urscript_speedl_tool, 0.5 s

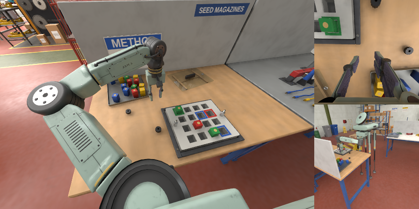R -8 397 433, 0 100 -1, -97 0 -25, 41. Base. Camera 497, 0 74 68, 100 0 0

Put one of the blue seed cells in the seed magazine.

speedl(in_tool([-0.177, 0.150, 0.007, 0.00, 0.00, 0.00]), a=5)
rq_move(167)
set_base([0.000, 0.000, 0.000])
